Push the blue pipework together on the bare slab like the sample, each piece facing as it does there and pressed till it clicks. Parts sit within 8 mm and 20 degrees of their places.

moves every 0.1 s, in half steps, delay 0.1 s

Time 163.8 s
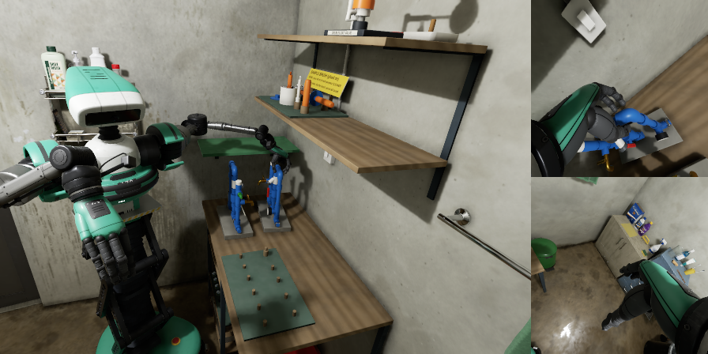C525 R428610376500600500573500432096t515488623i521606624m504606625r487607622l472604602e334602388 L526651598500600500402500481040t515481624i526425625m503427625r490459560l479461555e419603613

L500480500m503499500r500500504
L500464494i499500500r500500502l500500502
L502450486r500500502
L506450464l500500502
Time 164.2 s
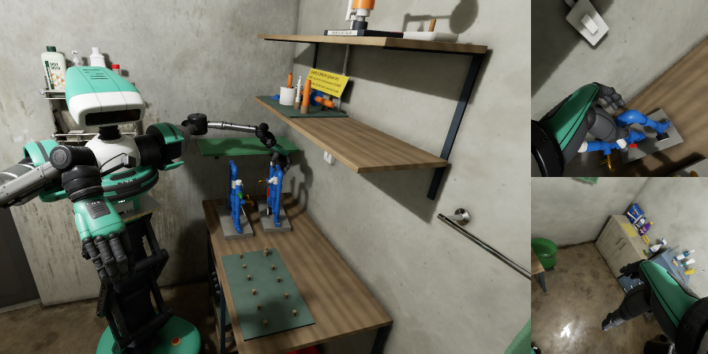C525 R428610376500600500573500432096t515488623i521606624m504606625r487607622l472604602e334602388 L526648597500600500402500481040t515481624i524425625m506426625r490460565l479461557e419602613

L513466435e531500492
L515482413e543504489
L516492409
L514498423
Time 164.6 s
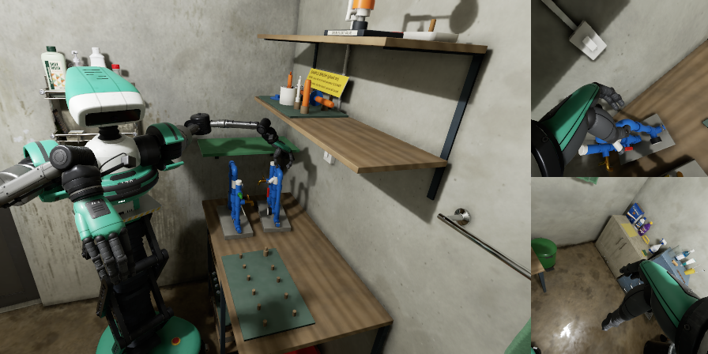C525 R428610376500600500573500432096t515488623i521606624m504606625r487607622l472604602e334602388 L528641586500600500402500482040t515481624i524425625m506426625r490460566l478461559e425602612

L508508442
L505508462
L503504482
hold
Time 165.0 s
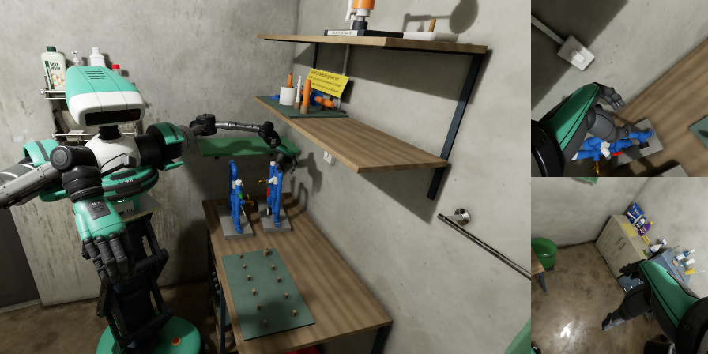C525 R428610376500600500573500432096t515488623i521606624m504606625r487607622l472604602e334602388 L530641574500600501402500481040t515481624i524425625m506426625r490460566l478461559e431601610

hold
hold
hold
hold
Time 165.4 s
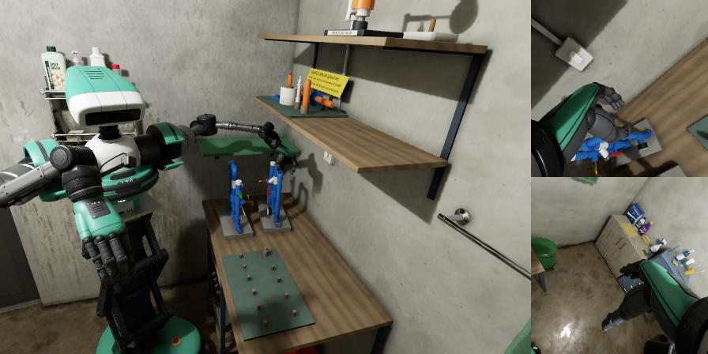C525 R428610376500600500573500432096t515488623i521606624m504606625r487607622l472604602e334602388 L531641573500600500402500481040t515481624i524425625m506426625r490460566l478461559e432601610

hold
hold
hold
hold
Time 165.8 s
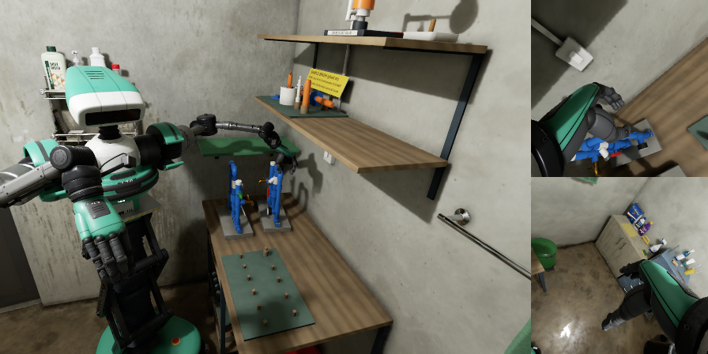C525 R428610376500600500573500432096t515488623i521606624m504606625r487607622l472604602e334602388 L531641573500600500402500481040t515481624i524425625m506426625r490460566l478461559e432601610

done
